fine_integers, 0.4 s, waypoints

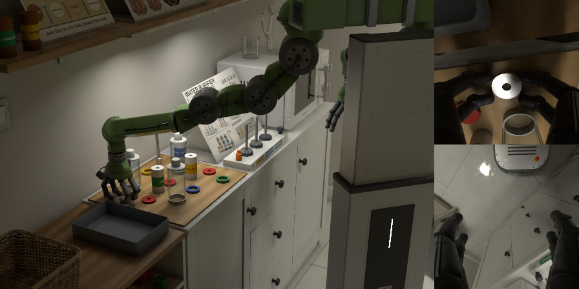R 366 -129 972, 0 0 -100, 0 100 0, 126, tips 18 -74 147, 18 74 147, -18 74 147, -18 -74 147. L 312 714 811, 0 -1 -100, 81 58 -1, 33, tips 19 24 130, 18 -25 131, -18 -25 131, -18 25 131. Base. Camera -1525 891 1749, 89 -25 -38, -27 -96 -1
36629,-12926,97151,0,-31402,12,12610,1842,-7383,14668,1842,7364,14674,-1842,7364,14674,-1842,-7364,14674,31211,71355,81051,14308,27956,-98,3346,1880,2410,13025,1842,-2536,13083,-1842,-2508,13052,-1842,2511,13081,0,0,0

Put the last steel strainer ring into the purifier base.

36565,-13028,97153,0,-31410,-1,12610,1842,-7381,14669,1842,7362,14675,-1842,7362,14675,-1842,-7362,14675,31280,71381,80584,14306,27952,-28,2341,1879,2004,13074,1842,-1910,13080,-1842,-2006,13060,-1842,1883,13078,-27,3,1
